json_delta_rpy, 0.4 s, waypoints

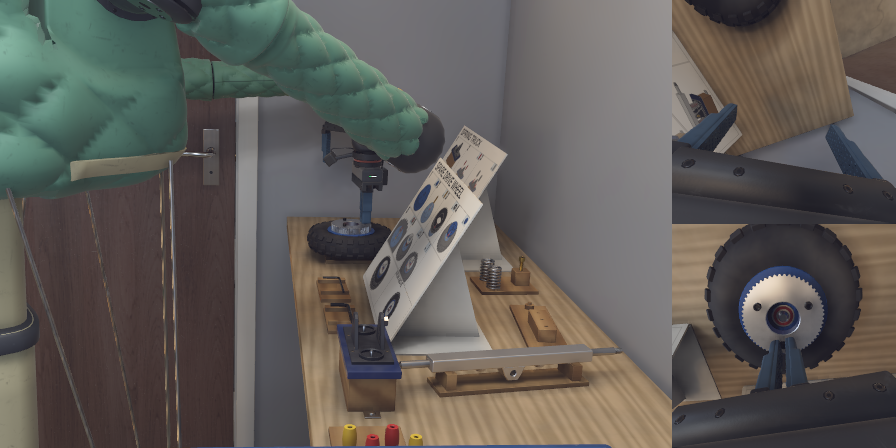R 791 273 94, 0 0 -100, 39 92 0, 6. L 886 488 182, 0 0 -100, -41 91 0, 110. Base. Camera -413 -1347 591, 55 80 -25, 83 -56 3

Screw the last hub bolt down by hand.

{"right": {"position": {"x": -0.2, "y": 1.1, "z": 0.3}, "rotation": {"roll": 0.0, "pitch": 0.1, "yaw": -46.8}, "grip": 0.00}, "left": {"position": {"x": 0.1, "y": -0.4, "z": -0.1}, "rotation": {"roll": 0.1, "pitch": 0.0, "yaw": 0.0}}, "base": {"forward": -0.3, "left": -0.5, "turn_left": 0.1}}
